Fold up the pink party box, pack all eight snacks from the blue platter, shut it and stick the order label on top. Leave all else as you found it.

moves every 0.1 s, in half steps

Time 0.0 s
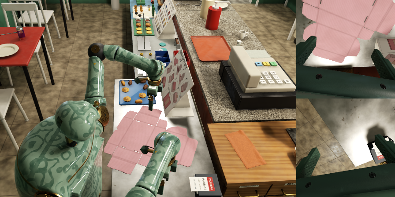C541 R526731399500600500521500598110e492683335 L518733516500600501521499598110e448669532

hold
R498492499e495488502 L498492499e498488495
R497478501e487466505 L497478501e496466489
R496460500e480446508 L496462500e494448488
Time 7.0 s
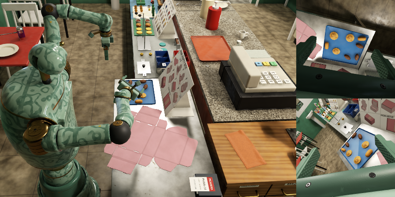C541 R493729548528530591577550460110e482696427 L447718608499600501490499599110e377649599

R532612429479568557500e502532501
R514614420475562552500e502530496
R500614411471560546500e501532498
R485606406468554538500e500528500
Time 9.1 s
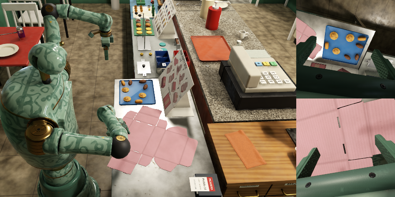C541 R480782489540592494466509406110e481715425 L447718608499600501491499600110e377649599

L501512507499514497500
L502522514497524496500e497524521
L503530517495532496500e497532525
L507540519496542494500e497544534
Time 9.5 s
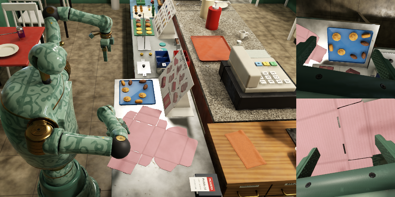C541 R480782489539592495466509406110e481715425 L448722610502600498507502600110e376655603

L511548519497550492500e499554539
L515558516498558490500e502564543
L522568510499568488500e506574543
L529576505500576487500e513582542
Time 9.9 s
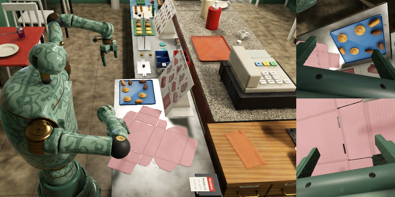C541 R480782489539592495466509406110e481715425 L452738614507600493555502583110e376669612

L536582495500582487500
L542586482502588483500
L551588469505596480500
L561586456506600478500
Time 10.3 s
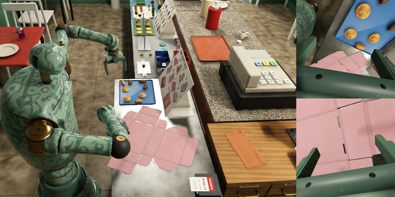C541 R480782489540592495466509406110e481715425 L462757610512598487595492529110e382688620

L567584444509604478500
L571578430512604475500
L572566419514604471500e566586496
L573556409515602469500e570574487
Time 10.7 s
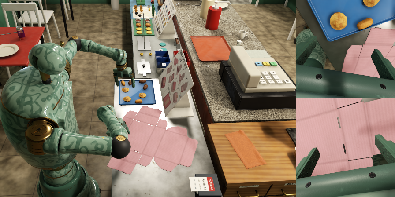C541 R480782489540592494466509406110e481715425 L478773594518597483584476452110e396710622

L574544402517600468500e576562481
L570536401519596469500e574558476
L565524402519590469500e569550471
L555516404518582471500e564542469
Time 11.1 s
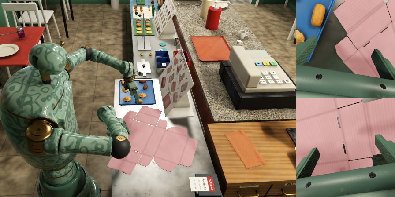C541 R480782489540592494466509406110e481715425 L493781573525595480525474407110e413723617

L548510410518574471500e559532469
L542506418517564473500e552526470
L533500432515552478500e542520473
L524498445512542484500e533514478
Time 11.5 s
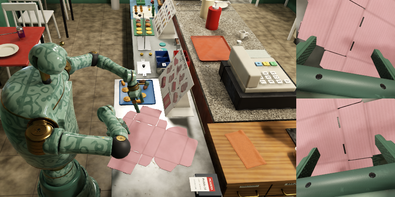C541 R480782489540592494466509406110e481715425 L501782558531593479481485403110e424729610

L517498459509530486500e526508484
L509498476506518492500
L503498490
hold
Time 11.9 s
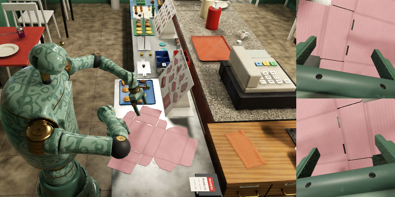C541 R480782489540592494466509406110e481715425 L504782552533592479465491407110e428730608

hold
hold
hold
L497498501
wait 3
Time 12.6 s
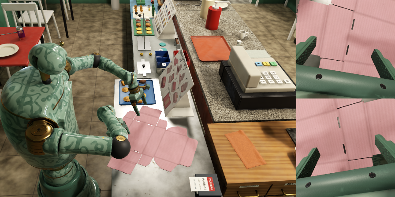C541 R480782489540592494466509406110e481715425 L503782553533592479466491406110e428730608

R512534499500500500477 L510534489500500500477
R525566499500500500460 L519568478500500500460
R528574498 L521578475
R523564498 L517566479
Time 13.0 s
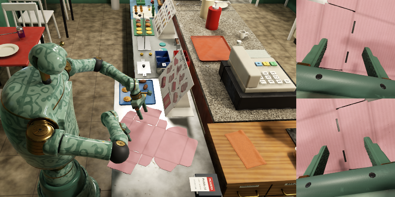C541 R485793489539592494466509407070e479724424 L507794549533592479466491406070e431736604

R512548499 L508548488499500497500
R503532499 L503532495
R498516499 L501516498
hold
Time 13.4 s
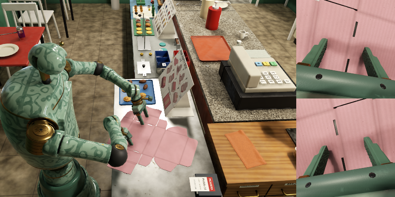C541 R487800489540592494466509406070e478728424 L508801548534592479466491407070e431740601

hold
L500504500
L500508500
hold
hold
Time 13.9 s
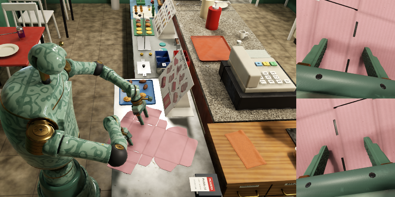C541 R487800489540592494466508406070e478728424 L508802548534592479466492406070e431740601

R510506485502494501500 L494506488499492502500
R520506468502486501500 L487506476499484502500
R528508456503482499500 L482506469497482501500
R528506456503480499500 L484504468496482503500
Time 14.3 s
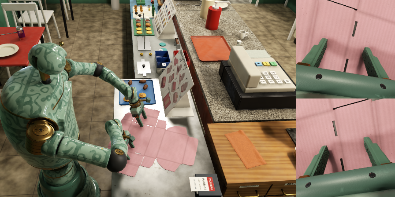C541 R490800483540592498475508403069e478727417 L506802544537591484476492403070e431742600

R530508457502480501500 L483506465496480503500
R531508459502480501500 L483506465496480503500
R529508458501480498500 L482506464496482503500
R529506458501480498500 L482506463496480503500
